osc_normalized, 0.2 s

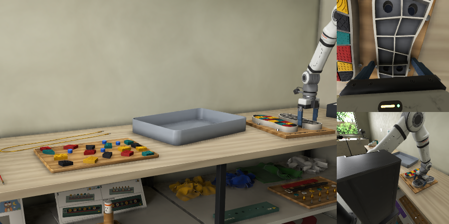R -80 -487 43, 0 -1 -100, -100 -6 0, 105. Base. Camera 1630 950 492, -51 -84 -19, -85 52 1

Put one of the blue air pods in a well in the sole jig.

[0.000, 0.000, 0.118, -0.001, 0.000, 0.006, -0.91, 0.000, 0.000, 0.000]
